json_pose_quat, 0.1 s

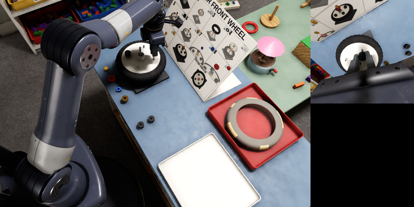R 557 261 140, -1 0 -100, -22 -98 0, 23. Base. Camera 249 -266 843, 24 41 -88, 86 -51 0
{"arm": {"position": [0.557, 0.261, 0.140], "rotation": [0.001, 0.994, -0.112, -0.003], "gripper": 0.023}, "base": [0.000, 0.000, 0.000]}

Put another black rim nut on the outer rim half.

{"arm": {"position": [0.557, 0.260, 0.135], "gripper": 0.001}}
